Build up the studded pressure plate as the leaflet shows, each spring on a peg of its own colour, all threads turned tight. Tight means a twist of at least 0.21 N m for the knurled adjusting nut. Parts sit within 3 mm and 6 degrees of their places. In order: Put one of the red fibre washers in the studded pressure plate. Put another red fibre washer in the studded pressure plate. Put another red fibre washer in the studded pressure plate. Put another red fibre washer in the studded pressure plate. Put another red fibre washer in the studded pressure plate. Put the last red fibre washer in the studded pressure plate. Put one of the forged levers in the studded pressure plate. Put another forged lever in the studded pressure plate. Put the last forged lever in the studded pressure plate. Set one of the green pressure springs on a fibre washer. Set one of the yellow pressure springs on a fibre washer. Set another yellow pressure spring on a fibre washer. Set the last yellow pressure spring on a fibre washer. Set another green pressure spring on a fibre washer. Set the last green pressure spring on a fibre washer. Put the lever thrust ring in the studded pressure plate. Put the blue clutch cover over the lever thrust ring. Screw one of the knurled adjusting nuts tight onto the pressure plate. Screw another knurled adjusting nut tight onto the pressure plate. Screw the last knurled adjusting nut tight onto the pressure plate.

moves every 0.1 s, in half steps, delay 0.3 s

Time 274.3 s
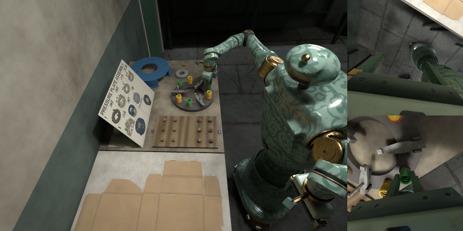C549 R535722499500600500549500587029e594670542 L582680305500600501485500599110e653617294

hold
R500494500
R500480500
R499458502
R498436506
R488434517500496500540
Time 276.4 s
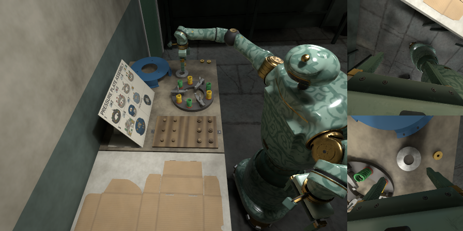C549 R496715548501600499508501600110e566663532 L582680305500600501485500599110e653617294

R499528502
R500512500
hold
hold
R502498501
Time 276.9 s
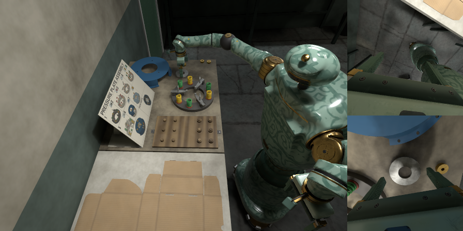C549 R494729550500600500507500600110e564667531 L582680305500600501485500599110e653617294

hold
hold
R500504500
R500508500
R500516500
R503520499
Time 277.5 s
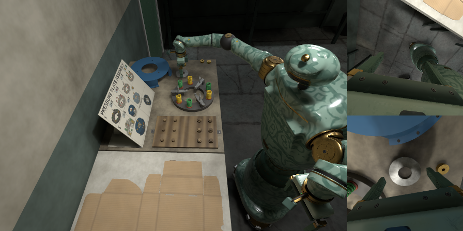C549 R494729550500600500507500600110e564667531 L582680305500600501485500599110e653617294

R503518499
R502510501
R500504500
hold
hold
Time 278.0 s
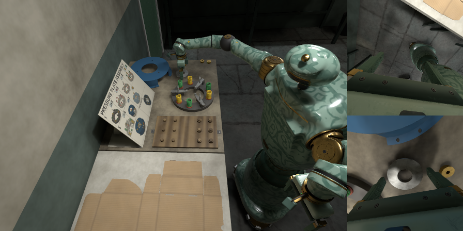C549 R495734550500600500507500600110e564669531 L582680305500600501485500599110e653617294

R502500501500500500470
hold
R500498500
hold
R500496500
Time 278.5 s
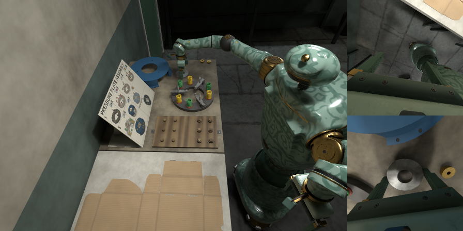C549 R495734550500600500507500600090e564669531 L582680305500600501485500599110e653617294

R500486500
R501470498
R503444493
R505420483
R511412463
R515416443
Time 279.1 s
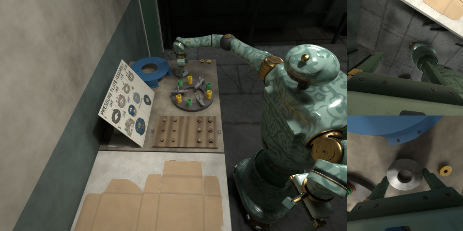C549 R495728550500600500507500600090e565667531 L582680305500600500485500599110e653617294

R521434424500500500500
R526456409
R527476401
R529490397
R529500395
